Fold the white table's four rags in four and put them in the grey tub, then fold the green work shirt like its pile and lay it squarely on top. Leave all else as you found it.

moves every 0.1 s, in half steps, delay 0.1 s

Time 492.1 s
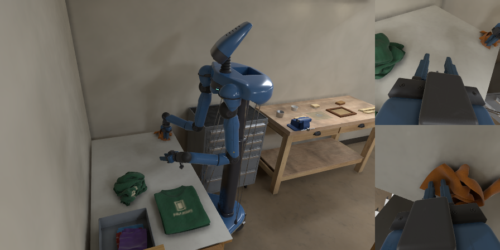C528 R460801735500600500412500547018e530744697 L464764612427541556561500579040e586743588

R500500500500500500497
hold
R500500500500500500497
hold
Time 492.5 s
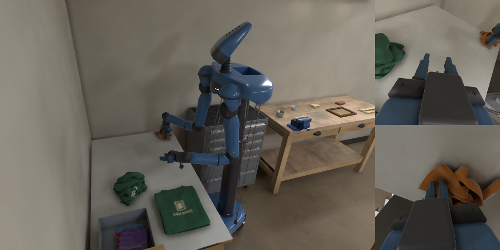C528 R460801735500600500412499547012e530744697 L464764612427541556561500579040e586743588

R500500500500500500497
hold
hold
R501504498
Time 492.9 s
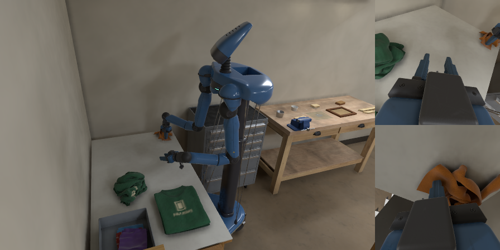C528 R460801735500600500412499547000e530744697 L464763612427541556561500579040e586743588

R504506498
R505506497
R507508498
R508506496
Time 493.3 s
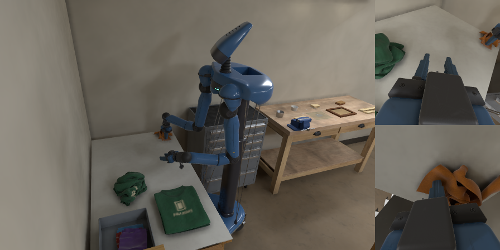C528 R460801735499600501412499547000e531744696 L464763611427541556561500579040e585743588

R508506496
R508508496
R508508496
R508506496
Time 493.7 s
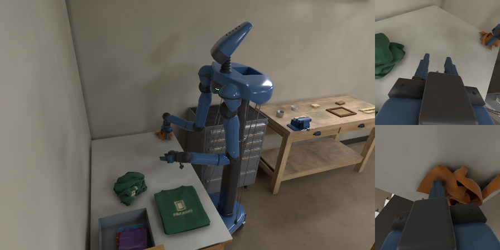C528 R461801735499600501412499547000e532744696 L464764611427541556561500579040e585743588

R508506496
hold
hold
hold
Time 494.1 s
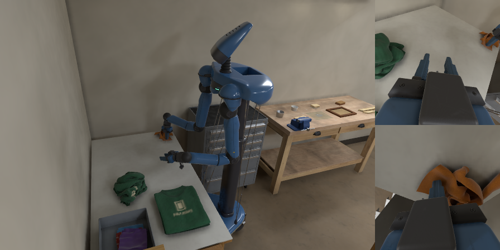C528 R462801734499600501412499547000e533744695 L464763611427541556561500579040e586743588

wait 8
R503488497
R504474495
R502466494
R502464494
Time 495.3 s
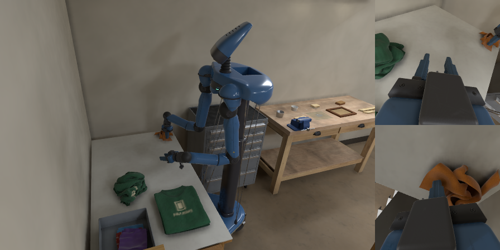C528 R463797733499600500412499547000e533744695 L463764612427541555561500579040e586743588

R501462496
R500464497
R501478498
hold
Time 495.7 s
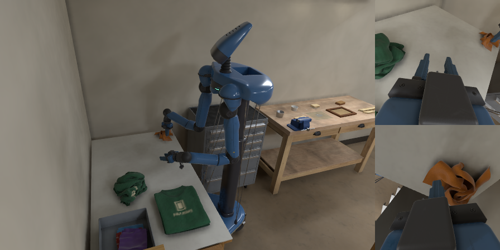C528 R463789732499600500412499547000e533744695 L464763612427541556561500579040e586743588

R500500500
hold
R500502500500498500540
R508510499500494500500
R516518500500488500500
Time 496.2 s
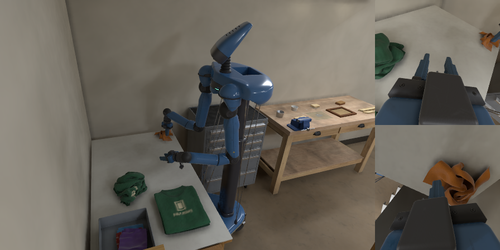C528 R463790732500600500411499546000e533744695 L464763612427541556561500579040e585743588

R516522500500486503500
R512524502500488503500
R509524502
R506526499
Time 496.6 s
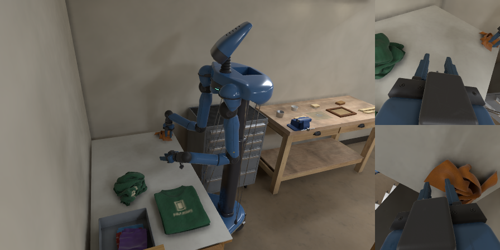C528 R466795733498600500407498538040e536745694 L464763612427541556561500579040e585743588

R503528500
R502526501
R502516501
hold
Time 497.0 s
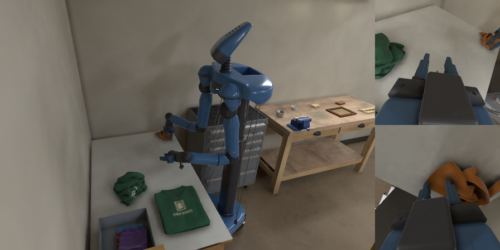C528 R467801733499600500407499538040e537745693 L463764612427541556561500579040e586743588

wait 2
R500500500500500500497
hold
R500502500
R500504500
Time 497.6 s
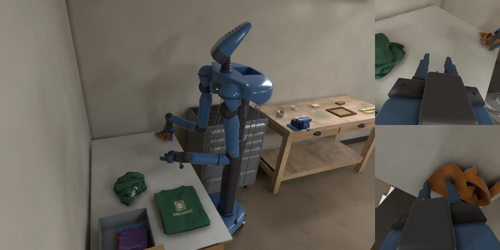C528 R467801733498600500407498538037e537745693 L464764612427541556561500579040e586743588

R500504500500500500497
hold
R501506498500500500497
hold
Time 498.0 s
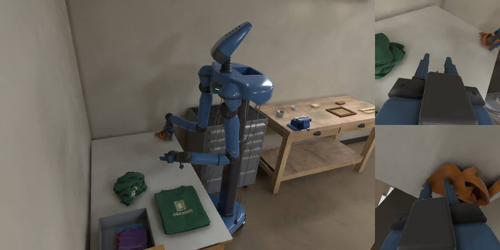C528 R467801733498600501407497538031e538745693 L464763611427541556561500579040e586743588

R501506498500500497497
hold
R503506500498498499497
hold
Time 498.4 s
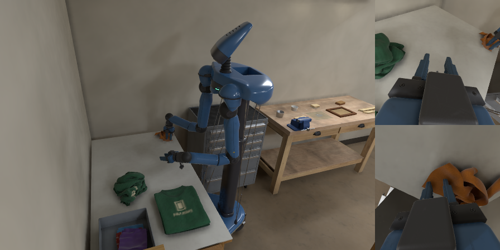C528 R467801733497600501407497537026e538745693 L464763611427541556561500579040e585743588

R503506500500500497497
hold
R503506497498500499497
hold
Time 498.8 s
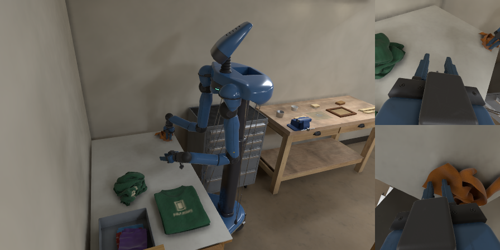C528 R467801733497600501407497537020e538745693 L464763611427541556561500579040e586743588

R503506500498500496497
hold
R503506500498500499497
hold
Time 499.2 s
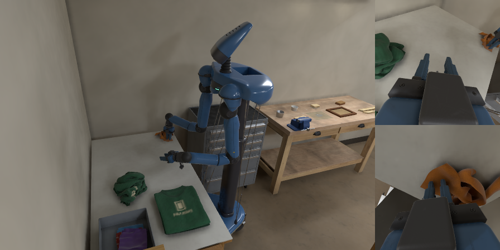C528 R467801733498600501407498537015e537745693 L464763611427541556561500579040e586743588

R504506498500500497497
hold
R501506498498500499497
hold
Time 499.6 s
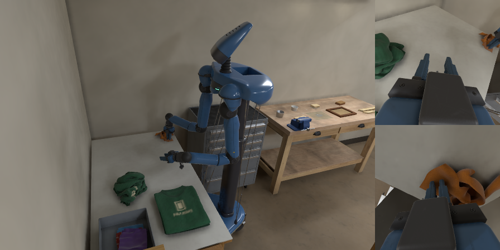C528 R467801733498600501407497537008e538745693 L464763611427541556561500579040e585743588

R503506500500500497497
hold
hold
hold
hold
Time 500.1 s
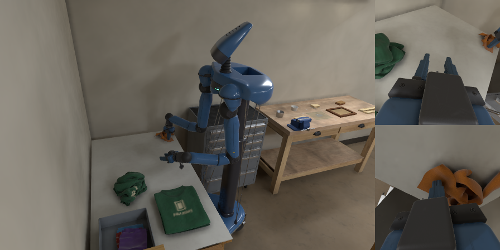C528 R467801733498600501407498537000e537745693 L464763611427541556561500579040e586743588

hold
R501508498
hold
R503506500
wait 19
R504508498
hold
R505506497
hold
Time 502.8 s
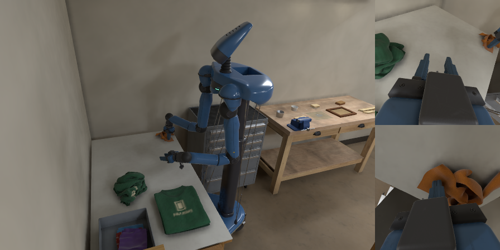C528 R467801733498600501407498537000e538745693 L464763611427541556561500579040e585743588

R504506498
R504506498
R505508497
hold
R507506498
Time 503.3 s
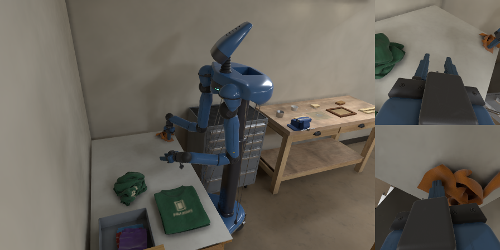C528 R467801732498600501407498537000e538745693 L464763611427541556561500579040e585743588

hold
hold
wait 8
R500492500500500500500
R501486498
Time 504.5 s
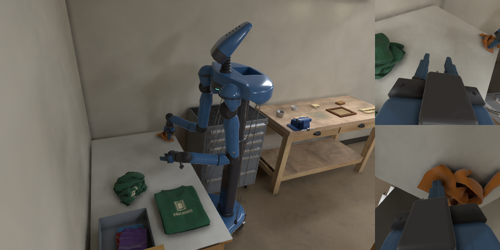C528 R468801732498600501407498537000e538745692 L464763611427541556561500579040e586743588

R501490498
hold
hold
R508494499499500502540
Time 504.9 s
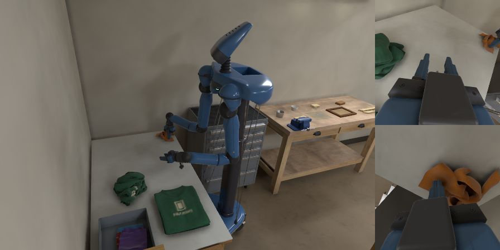C528 R468799732498600501407498537000e539745692 L464763612427541556561500579040e586743588

R513488500
R508492499
hold
R500500500
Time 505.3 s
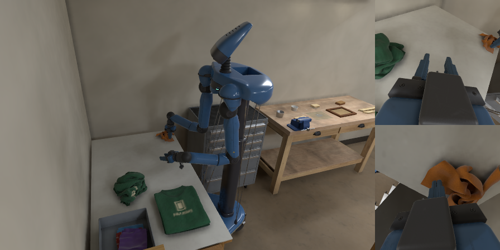C528 R470797732497600501407497537008e540745691 L464763612427541556561500579040e585743588

hold
hold
hold
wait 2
R502512501
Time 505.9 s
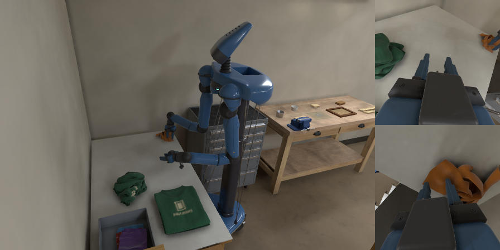C528 R470797732497600501407497537040e540745691 L464763612427541556561500579040e585743588

R502522501
hold
R500504500
hold
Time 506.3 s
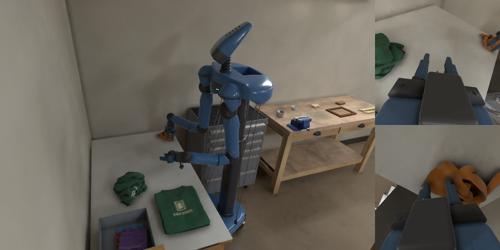C528 R470800732497600501407497537040e540745691 L464763612427541556561500579040e586743588

hold
R500500500502500501497
hold
hold
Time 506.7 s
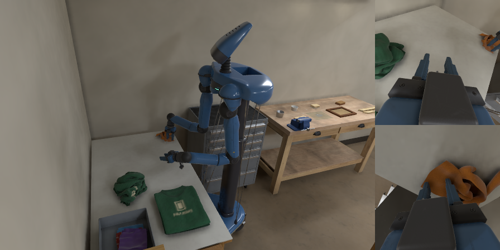C528 R470801732497600501407496537040e541745691 L464763612427541556561500579040e586743588

hold
R500500500498500499497
hold
R500500500500500500497
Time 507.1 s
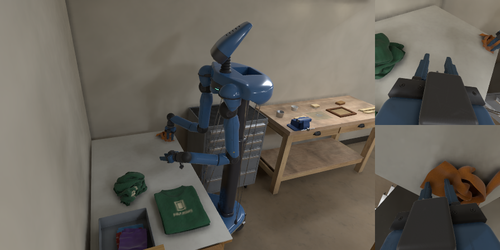C528 R470800732497600501407497537034e540745691 L464763612427541556561500579040e586743588

hold
R501500498500500500497
hold
R502500501500500500497
